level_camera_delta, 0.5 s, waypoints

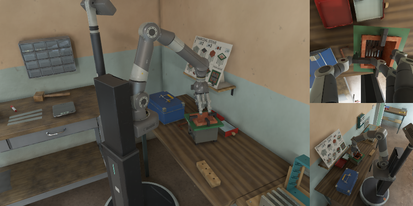R 269 708 1366, 0 100 0, 20 0 -98, 48, tips 0 -37 176, 30 95 176, 0 34 178, -30 95 177. Base. Camera 931, -2 45 90, 100 5 0

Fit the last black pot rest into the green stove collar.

R501506499499500501485t500514497i500501500m500479494
